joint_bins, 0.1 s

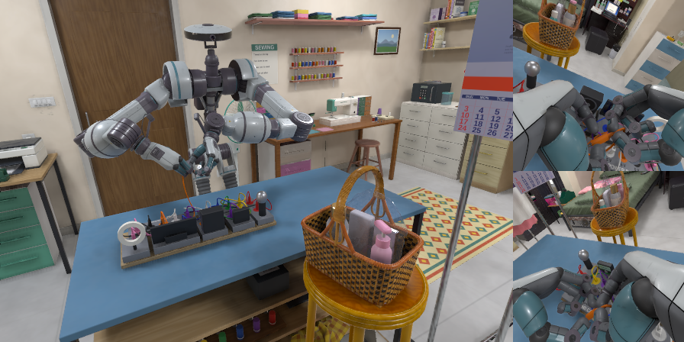R joints 39 61 -16 105 100 -72 22, 600 -304 209, -37 62 -69, 92 32 -21, 0, tips 24 49 134, 27 69 136, 9 54 85. L joints 80 15 -83 114 19 -75 140, 594 -287 192, 13 -79 -60, -92 -32 22, 9, tips 24 -37 133, 26 -79 135, 9 -54 92. Torso joints 518. Base. Camera 1637 -511 576, -84 40 -35, 45 89 -4

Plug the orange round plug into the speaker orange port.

129 127 127 127 128 127 126 0 128 128 128 128 128 128 128 128 128 128 129 128 129 128 128 128 20 128 128 128 128 128 128 128 128 128 128 128 128 128
